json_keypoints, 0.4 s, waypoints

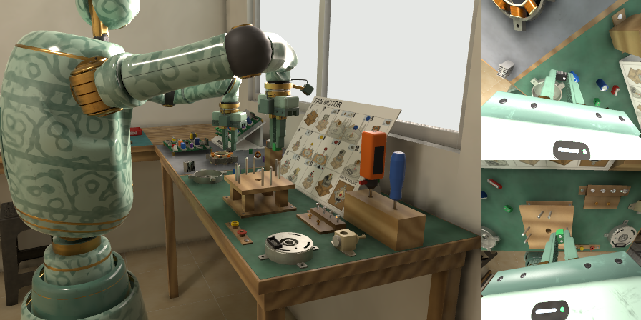R 516 -187 180, -1 0 -100, 25 -97 0, 13. L 507 189 94, 0 1 -100, 67 -74 -1, 21. Base. Camera 85 -1131 389, 32 92 -24, 94 -33 -1
{"right": {"points": [516.7, -186.7, 299.8, 512.0, -171.0, 179.8, 520.0, -202.6, 179.7]}, "left": {"points": [507.1, 187.9, 214.1, 520.5, 174.0, 93.9, 493.1, 204.0, 94.2]}, "base": [0.0, 0.0, 0.000]}

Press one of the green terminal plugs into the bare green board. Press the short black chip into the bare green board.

{"right": {"points": [517.6, -186.7, 299.4, 514.5, -176.9, 179.4, 519.4, -196.4, 179.4]}, "left": {"points": [507.3, 187.5, 214.0, 513.9, 180.9, 93.9, 500.1, 196.2, 94.1]}, "base": [0.6, 2.4, 0.007]}
